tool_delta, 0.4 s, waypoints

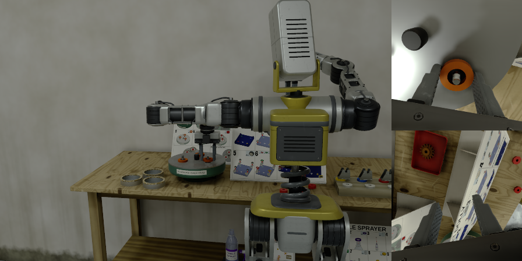R 437 231 1759, 0 100 1, 28 1 -96, 45. L 41 487 1656, 0 100 0, 99 0 -17, 45. Base. Camera 594, -1 21 98, 100 3 0

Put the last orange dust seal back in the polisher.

L501500508500500500496
